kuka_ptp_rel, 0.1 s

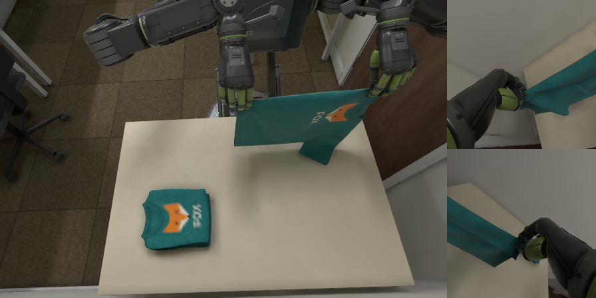R joints 106 37 -72 129 -111 101 -96, 412 -85 264, 19 1 -98, 98 6 19, 0, tips 17 47 121, 22 60 126, 5 55 124, -12 51 122, -28 53 110. L joints 88 62 -48 136 71 -105 66, 397 240 264, 18 2 -98, -98 -6 -18, 0, tips 15 -49 121, 23 -58 125, 4 -56 125, -12 -51 122, -27 -54 109. Torso joints 279. Base. Camera 790 -129 780, -44 -2 -90, 4 100 -4

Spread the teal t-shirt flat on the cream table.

R: PTP_REL {A1 1.69, A2 -0.59, A3 0.26, A4 -0.39, A5 1.04, A6 0.91, A7 0.75}
L: PTP_REL {A1 1.91, A2 0.00, A3 0.09, A4 -0.45, A5 1.12, A6 -0.40, A7 -0.50}
L: GRIP(0.5)
